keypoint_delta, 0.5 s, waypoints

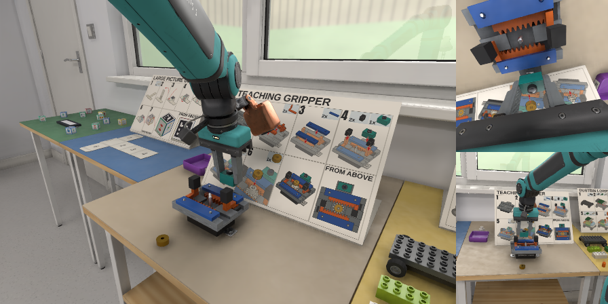R 1 260 547, 11 98 15, -78 -1 63, 39. Camera 351, 0 35 94, 100 1 0

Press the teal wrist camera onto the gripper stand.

R500508499471499525532500476
